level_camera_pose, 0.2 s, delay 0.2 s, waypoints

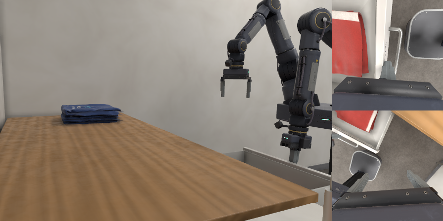R 324 84 1343, 0 100 0, -85 0 52, 110. L 482 333 1050, -10 99 -5, 90 12 43, 0. Base. Camera 1086, 0 12 99, 100 -1 0
R581521586500600500415500552110 L620583512490599495590512543000 B500500500

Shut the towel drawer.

R581521586500600500415500552109 L612583509489599495590513543000
